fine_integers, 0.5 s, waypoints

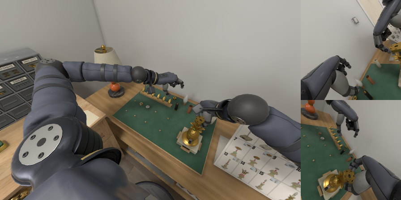R 459 46 223, 1 -1 -100, 81 58 0, 40, tips 15 19 124, 23 75 125, 7 75 125, -10 42 56, -22 41 51. L 536 222 246, 40 -29 -87, -70 50 -50, 42, tips 15 -8 125, 15 -85 125, 6 -44 74, -10 -40 66, -21 -39 59. Base. Camera 113 51 612, 55 44 -71, 63 -78 0
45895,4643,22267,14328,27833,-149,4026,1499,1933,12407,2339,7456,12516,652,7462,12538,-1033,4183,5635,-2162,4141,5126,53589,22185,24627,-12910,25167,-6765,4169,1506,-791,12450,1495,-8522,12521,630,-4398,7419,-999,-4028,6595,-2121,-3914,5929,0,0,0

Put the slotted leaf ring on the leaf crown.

45873,4610,21350,14328,27830,-156,2566,1544,3264,12199,2270,6761,12411,611,6754,12380,-1056,4209,5610,-2119,4138,5118,53581,22194,24630,-12910,25166,-6766,4110,1503,-800,12451,1493,-8519,12523,627,-4394,7492,-1004,-4077,6520,-2091,-3906,5935,4,0,0
